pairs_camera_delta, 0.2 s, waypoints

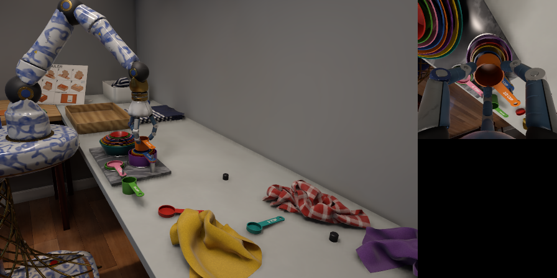R -263 -6 1159, -4 94 33, 81 22 -54, 49, tips 0 -29 147, 29 17 147, -29 18 147. Base. Camera 503, 4 -94 -33

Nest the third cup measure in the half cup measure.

position x=-1 y=+15 z=+5 grip=-15 thumb thumb_x=+0 thumb_y=+10 thumb_z=-3 index index_x=-11 index_y=-7 index_z=-3 middle middle_x=+12 middle_y=-8 middle_z=-4 | base forward=+0 left=+0 turn_left=+0.0
